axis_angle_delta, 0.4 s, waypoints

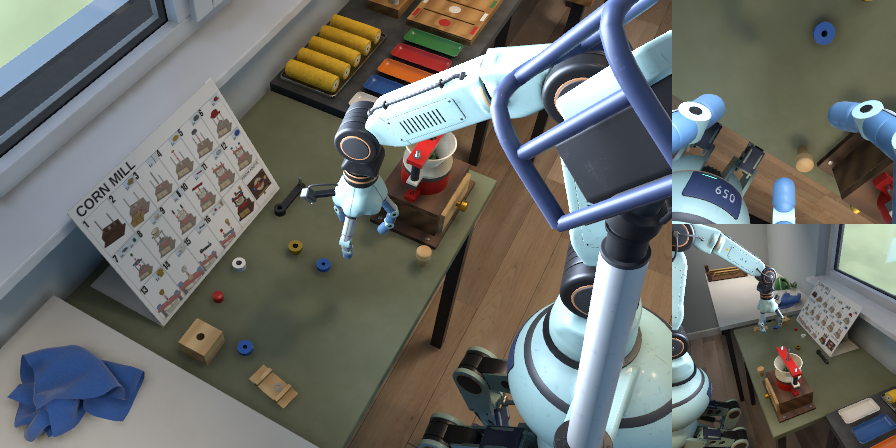R 375 62 190, 0 -1 -100, 15 -99 1, 77, tips 0 -53 147, 37 21 147, -38 22 147. Base. Camera 20 762 1190, 31 -54 -78, -86 -50 0

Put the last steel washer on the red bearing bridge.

position: 0.8 10.3 -4.7; rotation: 0.05 0.02 1.00 11.3; gripper: 4.3; thumb: 0.0 1.8 0.0; index: -1.6 -0.9 0.0; middle: 1.7 -0.9 0.0
base: 0.0 0.0 0.0
